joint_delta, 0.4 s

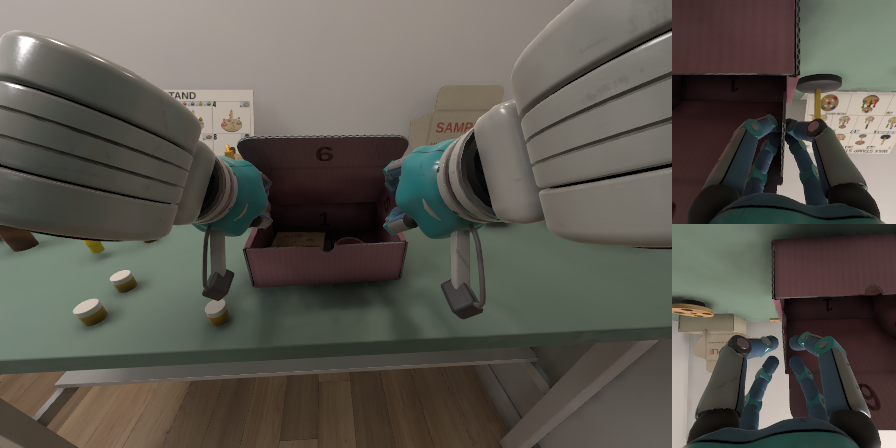R joints 65 36 -83 136 8 -109 58, 416 -109 989, 85 0 -53, 38 69 62, 22, tips 0 -18 123, 17 0 123, 0 18 123, -18 0 123. L joints 71 36 -89 125 11 -97 63, 462 98 967, 85 -1 -52, -37 70 -61, 1, tips 0 6 122, 7 0 122, 0 -8 122, -6 0 123. Torso joints 486. Base. Head -3 30. Camera 167 -5 1105, 86 -5 -50, -5 -100 0

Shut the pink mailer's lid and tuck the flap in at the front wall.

R495602591526689590458487t500507500i492500500m500492500r507500499 L499500500498502501499499t500472476i462501461m500538461r539501454 B500500500
